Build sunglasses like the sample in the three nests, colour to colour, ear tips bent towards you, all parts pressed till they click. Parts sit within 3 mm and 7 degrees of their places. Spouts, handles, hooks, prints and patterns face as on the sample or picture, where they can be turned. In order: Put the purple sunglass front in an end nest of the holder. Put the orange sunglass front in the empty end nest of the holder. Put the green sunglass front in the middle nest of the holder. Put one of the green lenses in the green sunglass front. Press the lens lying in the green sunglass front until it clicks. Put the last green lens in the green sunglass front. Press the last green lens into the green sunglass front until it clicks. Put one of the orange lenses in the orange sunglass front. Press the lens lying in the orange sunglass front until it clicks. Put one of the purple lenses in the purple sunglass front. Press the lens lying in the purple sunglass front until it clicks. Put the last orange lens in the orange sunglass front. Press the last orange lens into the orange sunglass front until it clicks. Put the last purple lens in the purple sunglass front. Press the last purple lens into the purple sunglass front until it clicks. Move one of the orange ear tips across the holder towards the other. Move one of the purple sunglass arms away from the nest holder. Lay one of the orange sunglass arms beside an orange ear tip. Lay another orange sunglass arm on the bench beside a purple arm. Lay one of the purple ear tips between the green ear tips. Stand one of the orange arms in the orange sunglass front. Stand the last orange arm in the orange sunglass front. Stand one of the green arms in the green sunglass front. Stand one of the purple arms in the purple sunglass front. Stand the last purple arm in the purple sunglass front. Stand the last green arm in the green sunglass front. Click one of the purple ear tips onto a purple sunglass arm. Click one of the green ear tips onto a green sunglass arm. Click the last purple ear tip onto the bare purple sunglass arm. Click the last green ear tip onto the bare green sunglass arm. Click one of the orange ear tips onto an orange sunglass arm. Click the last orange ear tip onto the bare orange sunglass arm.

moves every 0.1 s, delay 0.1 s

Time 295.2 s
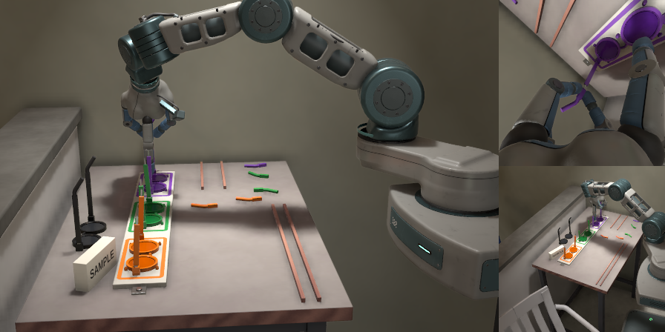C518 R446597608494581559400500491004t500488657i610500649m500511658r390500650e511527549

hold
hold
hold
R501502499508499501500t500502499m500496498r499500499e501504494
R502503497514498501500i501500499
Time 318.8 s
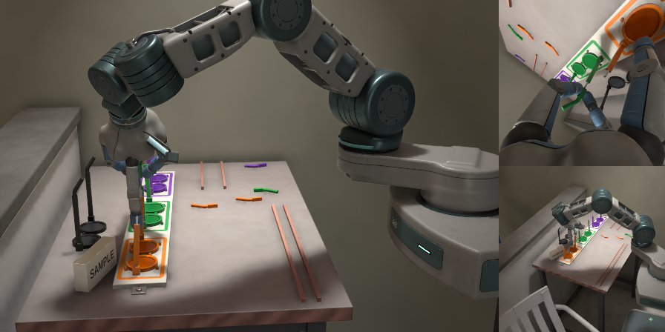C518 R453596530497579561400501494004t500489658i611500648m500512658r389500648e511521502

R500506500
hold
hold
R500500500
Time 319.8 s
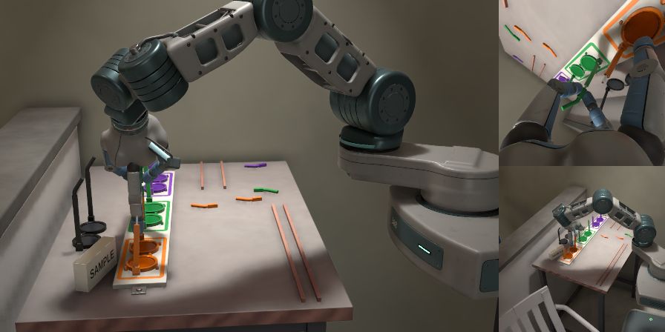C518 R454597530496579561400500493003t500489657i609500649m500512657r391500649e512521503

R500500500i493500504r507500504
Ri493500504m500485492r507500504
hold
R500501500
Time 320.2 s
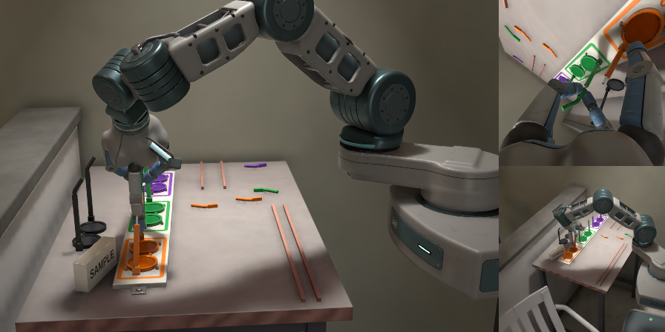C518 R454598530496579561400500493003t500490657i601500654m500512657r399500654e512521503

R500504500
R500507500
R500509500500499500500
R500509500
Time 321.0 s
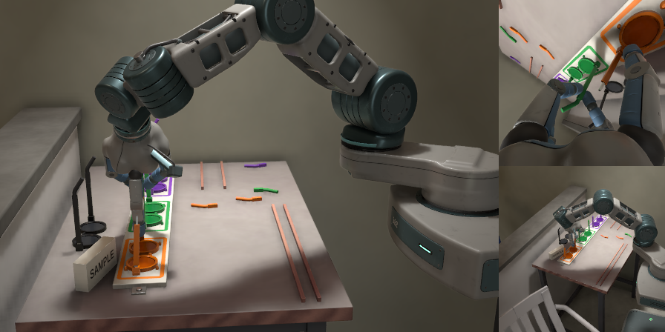C518 R454600530495579561400499493002t500490657i598500656m500511657r402500656e512522503

Rt500518489m500473482
Rt500519488m500470480
Rt500516490m500474483
R500506501t500507496m500489494
R500504501t500499500m500501500
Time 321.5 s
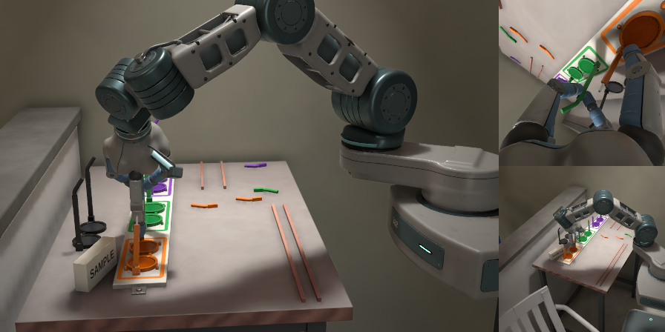C518 R454600530495579561400499493002t500490656i598500656m500511657r402500656e512522503

R500503501t500497500m500503500
R500501501500499499500t500495500m500505500
R500498501500498499500t500493500i511500494m500506500r489500494
R500496501500498500500t500494501i515500492m500506500r485500492
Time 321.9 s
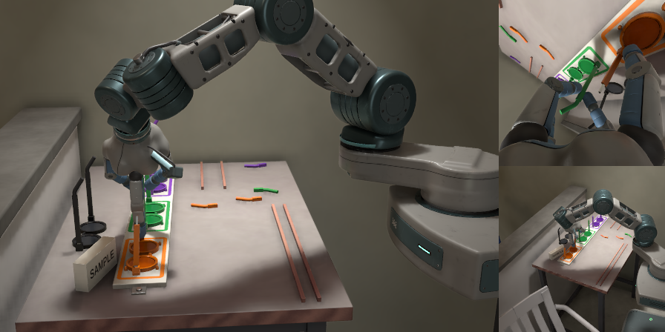C518 R454601530495579561400500491011t500485656i599500655m500516657r401500655e512522504

R500497500i519500488m500503500r485500491
Ri517500488r486500490
Ri512500490r487500490
Ri508500494
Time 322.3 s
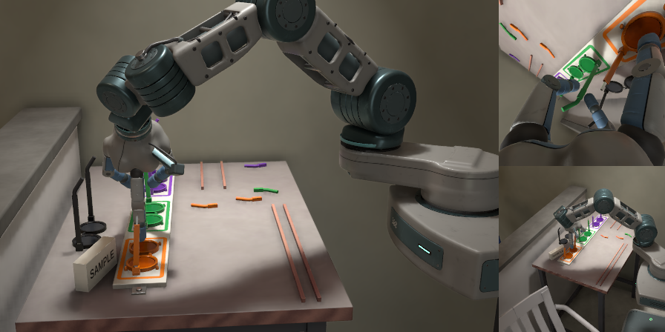C518 R454600530494579561400500490018t500481657i620500642m500519657r383500644e513521504

hold
R500499500500497500500i502500498r497500497
R501499499500491500500
R504496496500483500500
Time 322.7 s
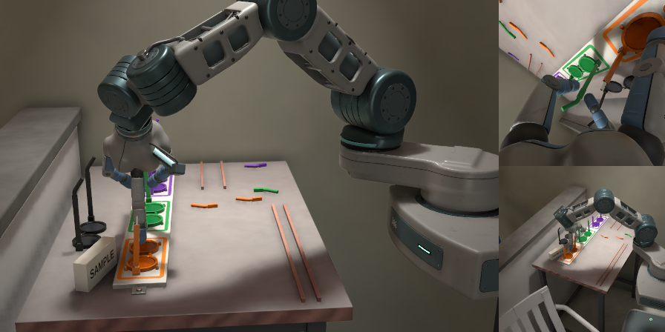C518 R454600530491579561401500485018t500481657i624500638m500519657r377500639e515520505

R507489489499475500500
R511483486497471499500
R516481489493472496500
R520481494490474493500
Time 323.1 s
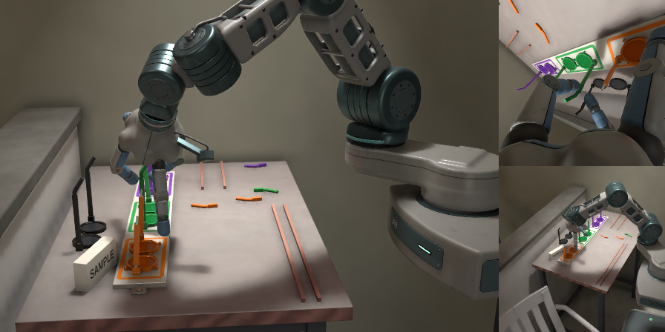C518 R458594525471581550414500449018t500481657i624500638m500519657r376500638e530509515

R521481497488475491500
R523484505487480490500
R527494524487490488500
R530503542487500487500
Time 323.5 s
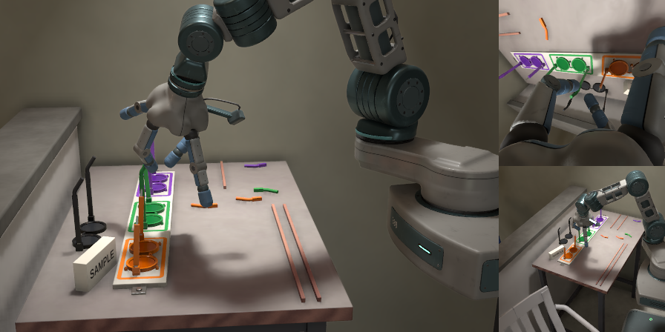C518 R467589527472592527431500428018t500481657i624500638m500519657r376500638e546501532

R531510553487508488500
R531513557488512490500
R530515559489514490500
R529514559489514491500
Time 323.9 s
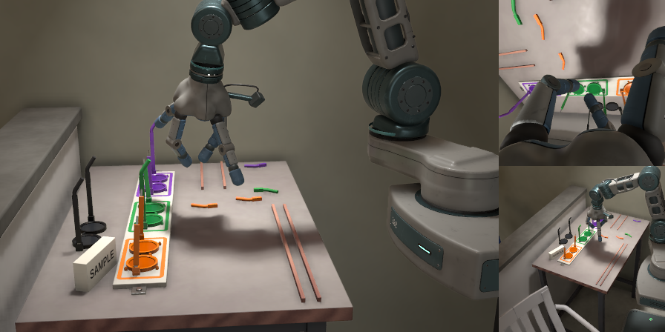C518 R481594549489598514422500438018t500481657i624500638m500519657r376500638e553500546

R530515558489514492500
R531515558488514493500
R531515557488514493500e505509535
R530515558488513494500e504512538
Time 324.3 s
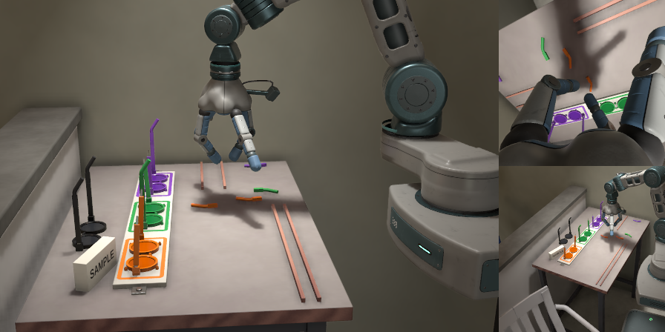C518 R494600572501600498411500455018t500481657i624500638m500519657r376500638e556502559

R531515558487513495500
R530515556487513495500
R528514553488513496500
R525513546490511497500
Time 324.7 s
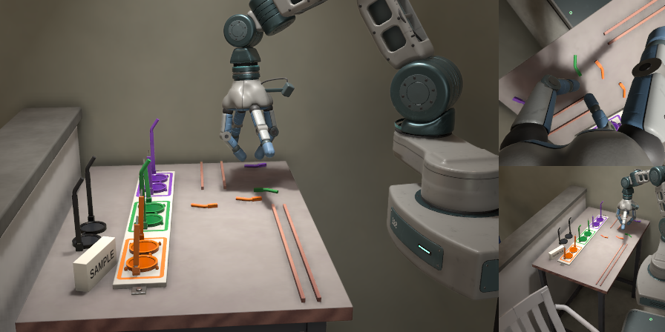C518 R506606595506598480404500472018t500481657i624500638m500519657r376500638e556508576

R519509533493508498500
R511506519496504499500
R504503509498502499500
R502501505
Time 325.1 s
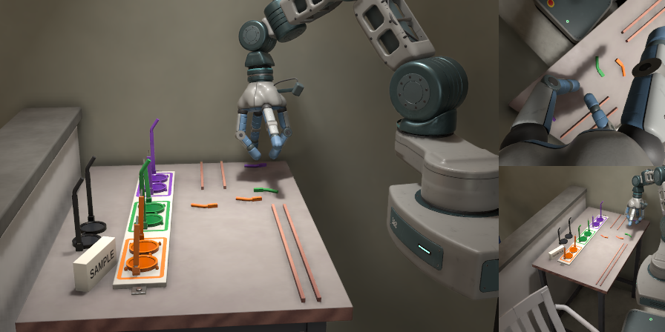C518 R512609605506596472402500480018t500481657i624500638m500519657r376500638e557512585

R501500502500501500500
hold
R500500500
hold
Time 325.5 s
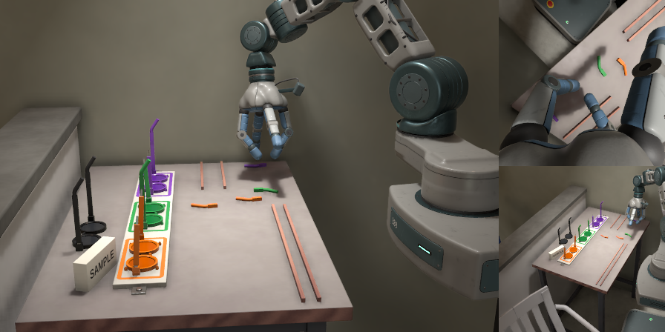C518 R512609605506596471402500481018t500481657i624500638m500519657r376500638e557512585

hold
hold
R500509499
R500518499
R500522499
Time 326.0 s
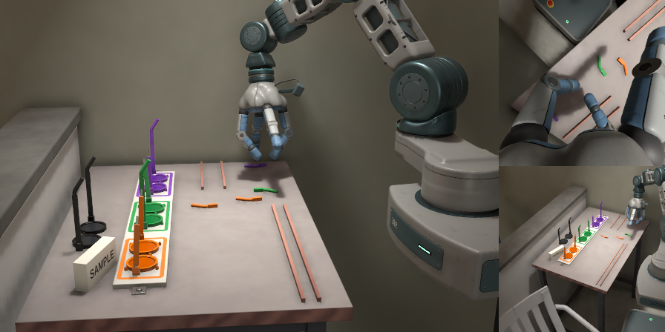C518 R512611605506596471402500481018t500481657i624500638m500519657r376500638e556513586

R501520497
R502512492
R502504488
R503500486r501500501
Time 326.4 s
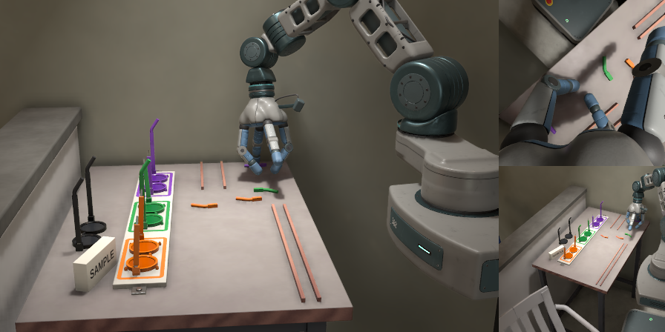C518 R512618603506596471402500481018t500481657i624500638m500519657r376500638e555514586

R503500486r499500500
R503499486
R503499486
R503500486
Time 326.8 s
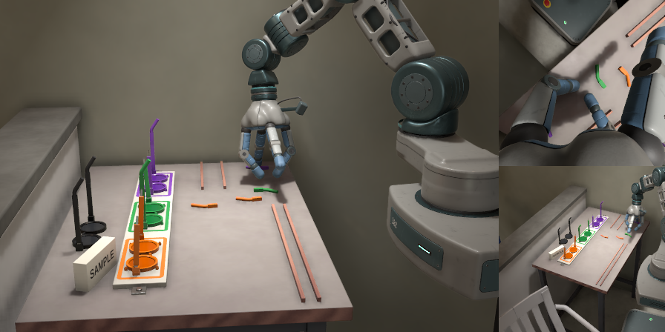C518 R514618597506596472402500481018t500481657i624500638m500519657r375500637e556512583

R503500486
R503500486r500500499
R503500486r501500501
R502500487
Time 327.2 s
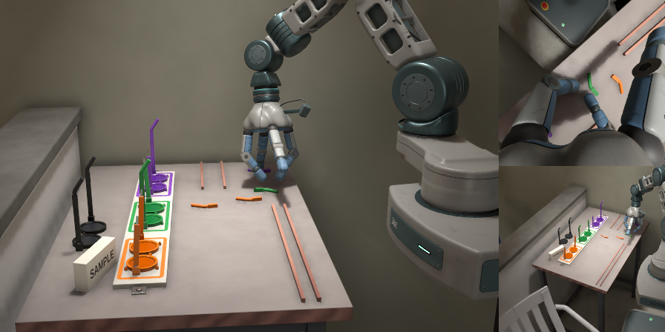C518 R515618592506596472402500481018t500481657i624500638m500519657r375500637e557509580

R502500489
R502500492
R501500496
R500500498e503502501
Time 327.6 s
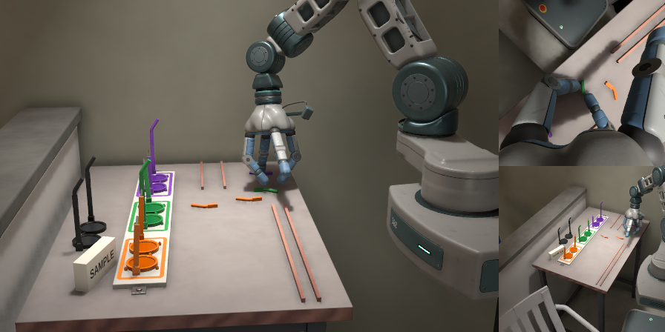C518 R516618588506596472402500481018t500481657i624500638m500519657r376500638e558508578

hold
hold
hold
hold
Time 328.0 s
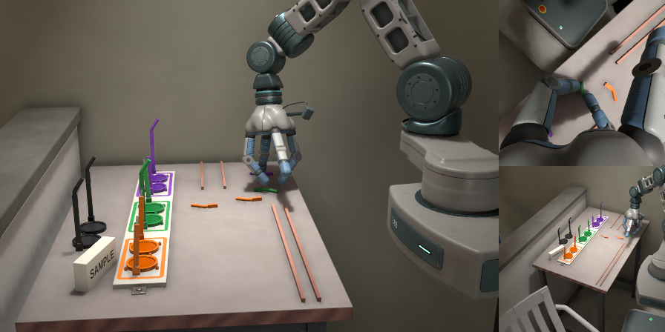C518 R516618587506596472402500481018t500481657i624500638m500519657r376500638e559509578

R500490502500498500500
R499482504500496500500
R497485508502488501500
R495493510503480501500
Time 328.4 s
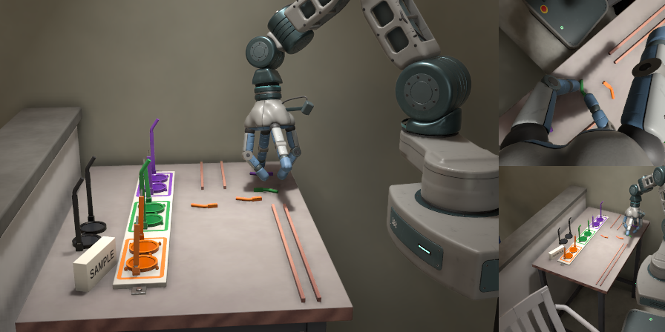C518 R515613588507596472403500476018t500481657i624500638m500519657r376500638e560508577

R494498512504474501500
R494499513505471502500
R494499514505470503500
R494499514504471503500
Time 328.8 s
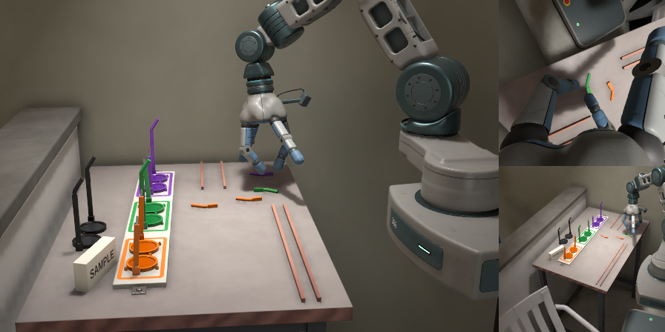C518 R513612594513597482419500442018t500481657i624500638m500519657r376500638e557509576

R494500514504471503500
R494500514504470504500
R495499514503470505500
R495499514503470505500
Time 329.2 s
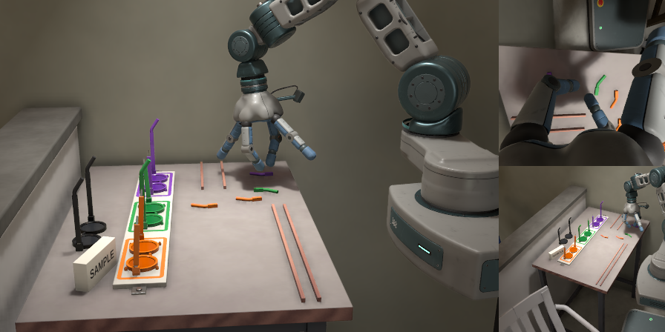C518 R511612600513599492450500413018t500481657i624500638m500519657r376500638e556510575

R495499515502470505500
R495499514502470505500
R495499515501471505500
R496499515501471505500e507504505
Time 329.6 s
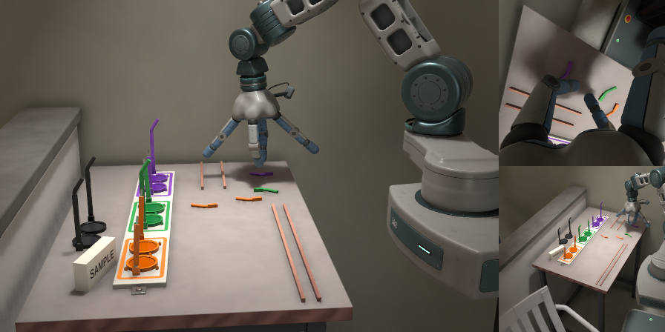C518 R509612606508600499491500400018t500481657i624500638m500519657r376500638e557510575

R496499514500473505500
R497500512499476504500
R497500509499481503500
R498500506500487502500
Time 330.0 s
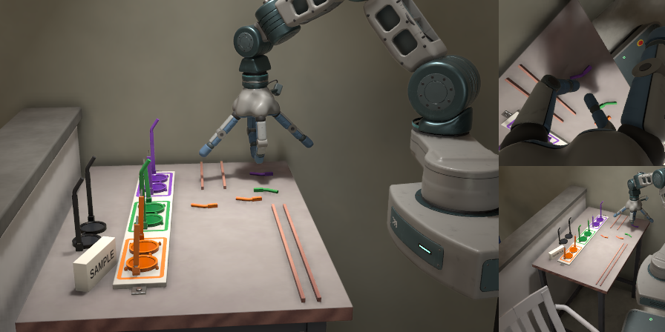C518 R507612612502600500528499404018t500481657i624500638m500519657r376500638e559512578

R499499503500494502500
R499500501500498501500
R500500501
hold
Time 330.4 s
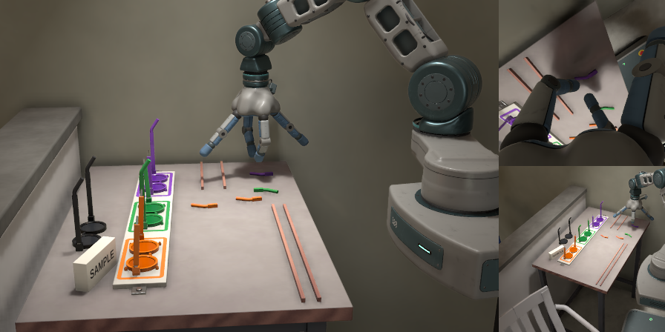C518 R506612613500600500537500407018t500481657i624500638m500519657r376500638e559512579

hold
hold
hold
R502500500500503500500
R504500500500506500500
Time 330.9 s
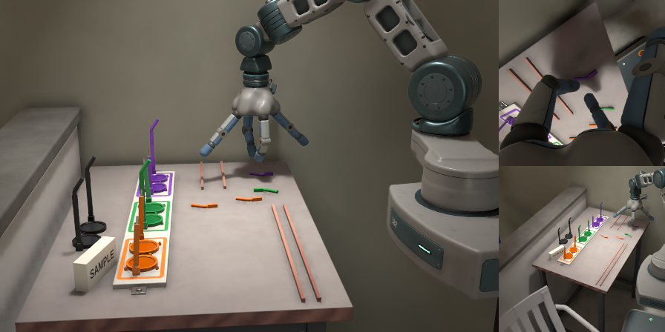C518 R507612613500600500535500406018t500481657i624500638m500519657r376500638e560512579

R506500501500507500500
R506500501500507500500
R504500501500505500500
hold
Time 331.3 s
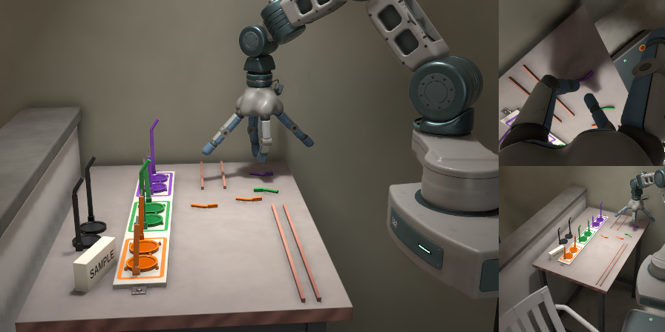C518 R509612614500600500526500404018t500481657i624500638m500519657r376500638e561511579

hold
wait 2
R504508501500501500500
R508517502
R509520503500502500500
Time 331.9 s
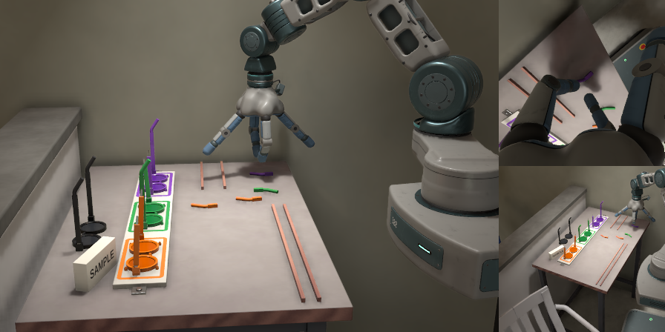C518 R510614614500600500525500403018t500481657i624500638m500519657r376500638e561512579

R507518502
R504514501
R502511500
R501507500
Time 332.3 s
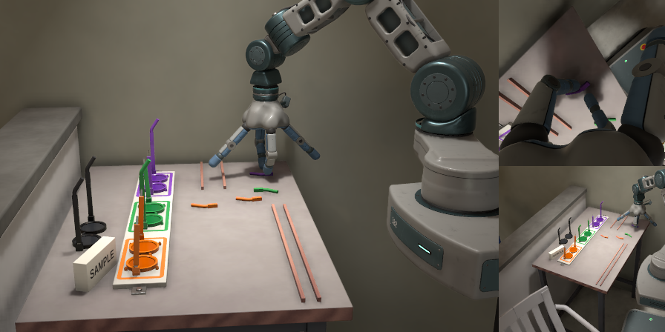C518 R512621615500600500524500403018t500481657i624500638m500519657r376500638e560514581

hold
hold
Rt500504500m500496500
hold
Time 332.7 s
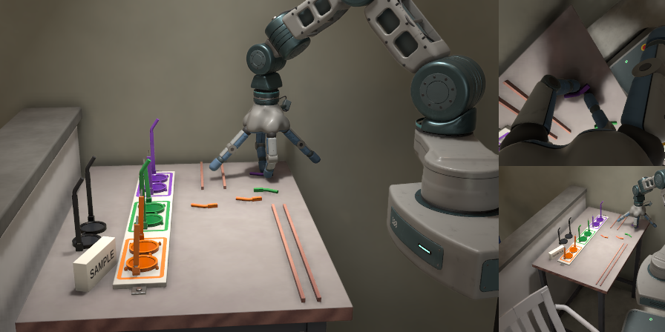C518 R512622615500600500524500403017t500482657i624500638m500518657r376500638e560514581

Rt500504500
Rt500504500m500496500
Rt500504500m500496500
Rt500504500
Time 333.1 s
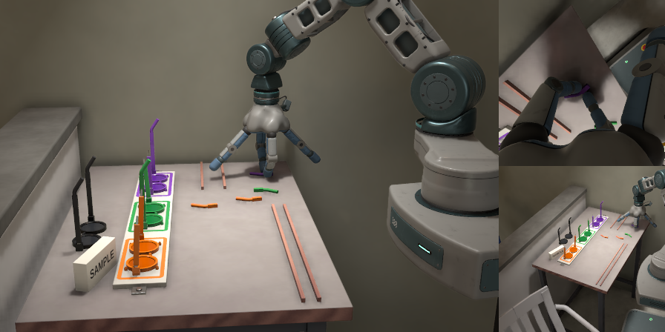C518 R512622615500600500524500403007t500488657i624500638m500514657r376500638e560514581

Rt500504500m500496500
Rt500501500m500500501
Rt500501499i499500501m500497498r502500501
Ri497500503r503500503
Rt500503499i496500503m500496498r504500504
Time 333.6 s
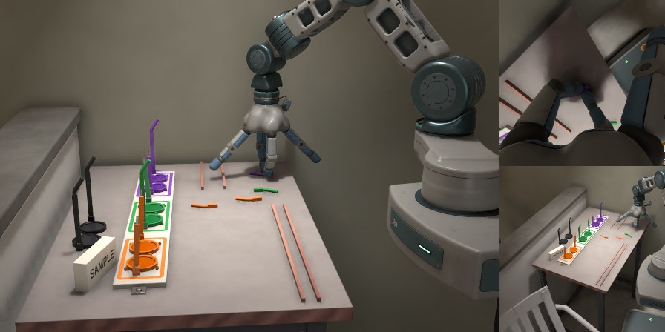C518 R512622615500600500524500403004t500489657i624500639m500512657r377500639e560514581

Ri496500503r506500505
hold
Ri494500504r502500502
Ri496500504r503500502
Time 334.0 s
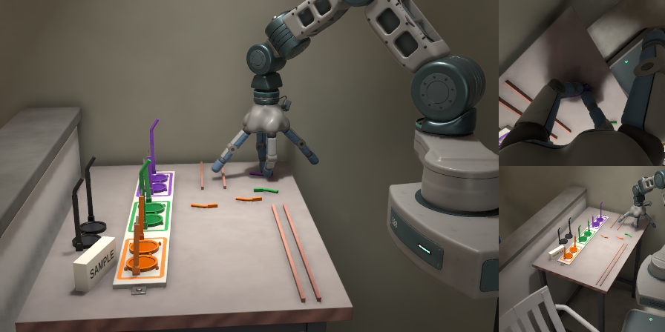C518 R512622615500600500524500403003t500490657i619500642m500512657r383500644e560514581

hold
R506501500500503500500
R517501501500507500500
R525500502500509500500i502500498r501500501
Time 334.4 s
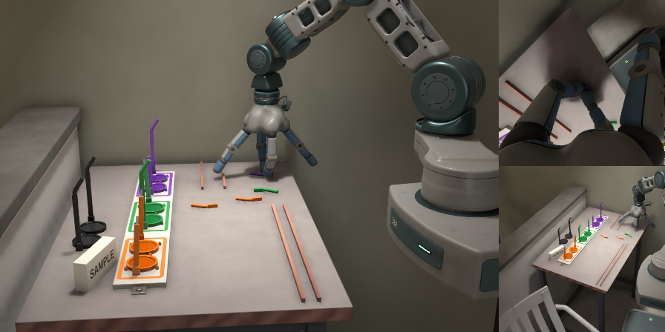C518 R514622615500600500521500402002t500490657i616500645m500512657r385500645e562513581

R527500503500510500500
R523500502500508499500
R518500501
R513500501e511500499
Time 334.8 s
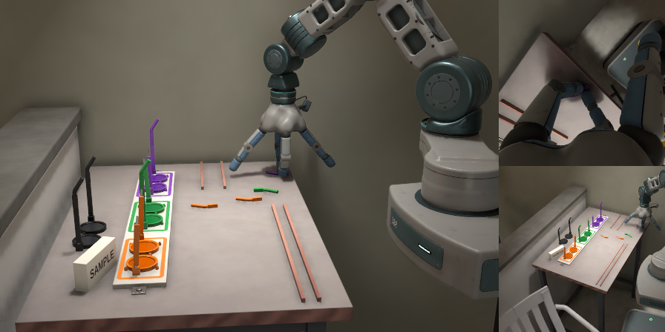C518 R524622616500600501509501400003t500490657i617500644m500512657r386500646e568511581

R511500501
R509500501
R505500500
R502500500
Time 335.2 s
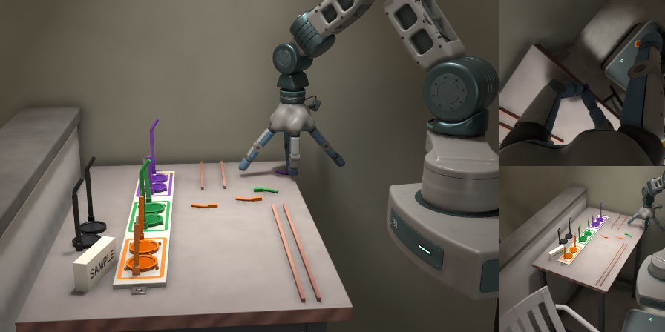C518 R528622616500600500509500400002t500490657i618500644m500512657r386500646e571510580

hold
hold
hold
Rt500501499m500498499
Rt500499500m500499500
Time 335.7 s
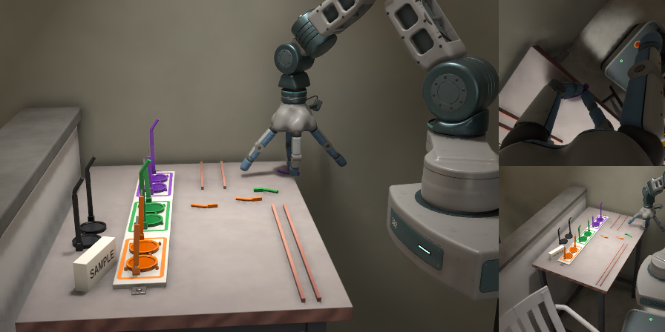C518 R528622616500600500509500400002t500490657i618500644m500512657r386500646e571510580

Rt500498500m500502500
Rt500496500m500505500
Rt500496500
Rt500495500i501500499m500503500r498500499
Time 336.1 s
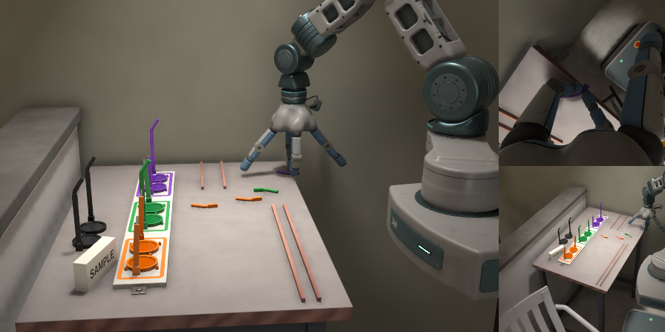C518 R528622616500600500509500400010t500486657i618500644m500515657r386500646e571510580

Rt500497500i504500497r494500496
Ri505500496r493500494
Ri505500496r493500494
hold
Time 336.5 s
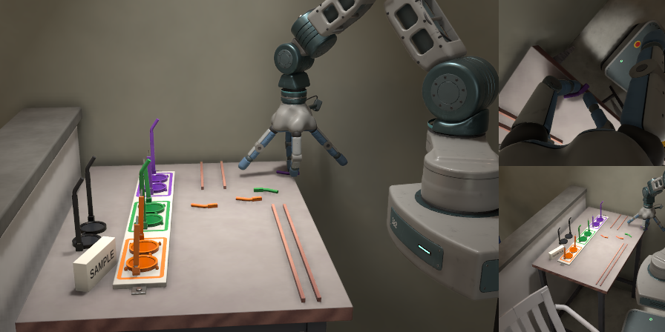C518 R528622616500600500509500400014t500483657i621500641m500516657r380500641e571510580

R502500500i502500498r497500497
R505500501r498500498
R506502501i501500499
R504505500i501500499
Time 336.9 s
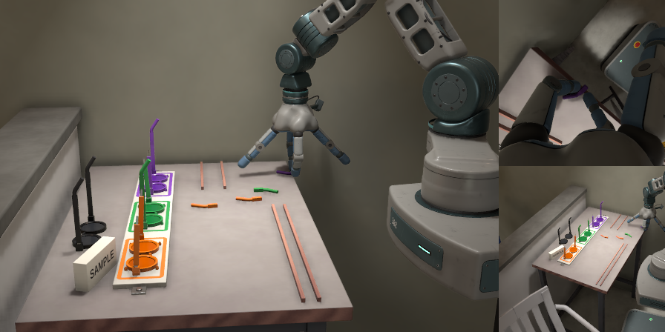C518 R530622617500600500509500400014t500483657i623500639m500516657r377500639e572510580

R501505499
hold
R500501500
hold
R500500500
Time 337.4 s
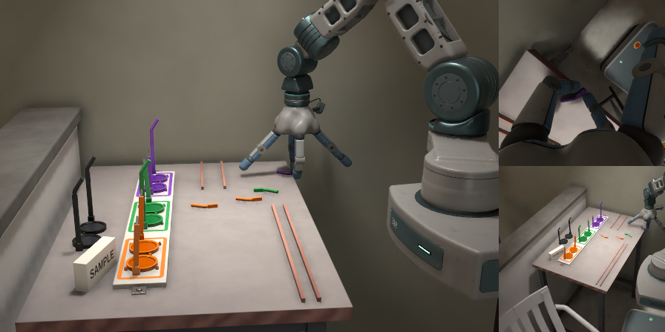C518 R530623616500600500509500400014t500483657i624500638m500516657r376500638e571511581

Rt500505500m500495500
hold
Rt500505500
Rt500505500m500495500
Rt500502499m500497498
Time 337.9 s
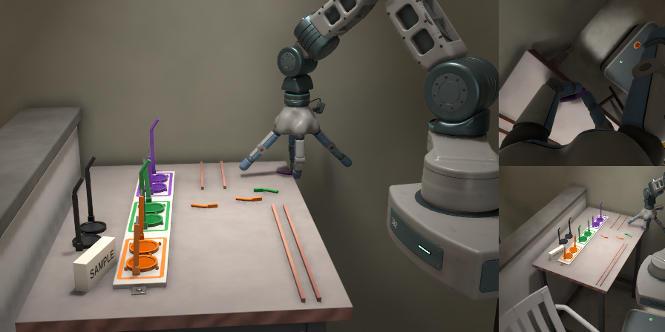C518 R530623616500600500509500400006t500488658i624500638m500513658r376500638e571511581

Ri498500502r502500502
Ri497500503r503500502
Rr503500503
hold
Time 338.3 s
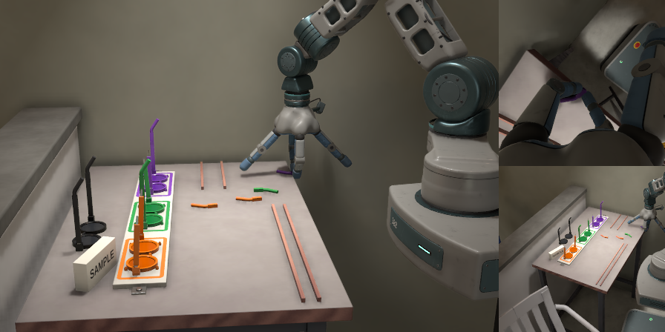C518 R530623616500600500509500400005t500488657i622500640m500512657r378500640e571511581

Ri498500501r505500504
Rr503500502
hold
R501501500499500503500i497500503m500498499r502500501
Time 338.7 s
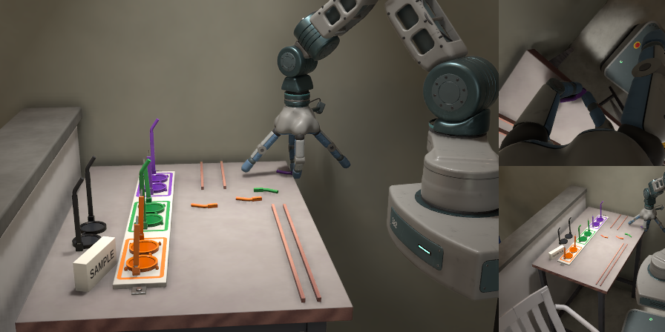C518 R530623616500600500509500400005t500488657i619500642m500512657r382500644e571511581

R502504500499500507500r501500501
R502506500499501509500
R501508500499500508500i499500500
R501509500499500508500i503500498
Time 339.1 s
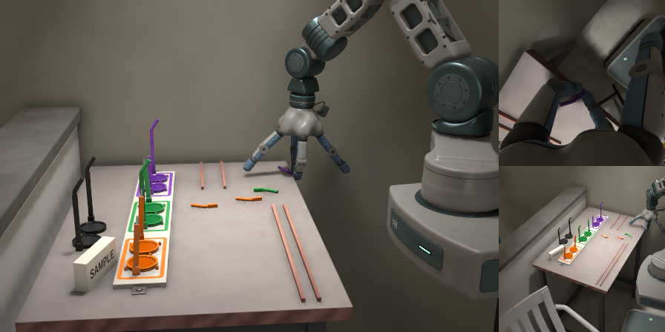C518 R531625616491600499509500400005t500488657i617500644m500513657r383500644e576511582

R501509500499500507500r499500500
R501508500500500506500
R500507500
R500506500i501500499r498500498
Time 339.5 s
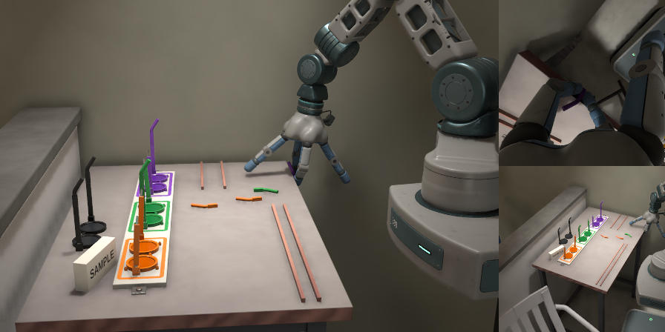C518 R531629617482598499509500400005t500488657i619500642m500513657r382500644e578512584

hold
hold
hold
R500490500500500498500
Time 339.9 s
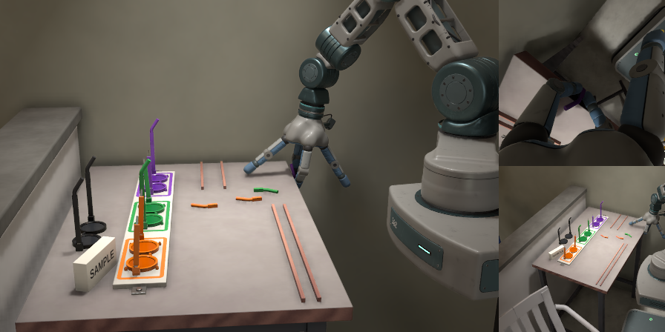C518 R531630617482598499509500400005t500488657i620500642m500513657r381500643e578512584

R500479500500500495500
R498469500500500494500
R495466499501501493500
R487472499501503495500
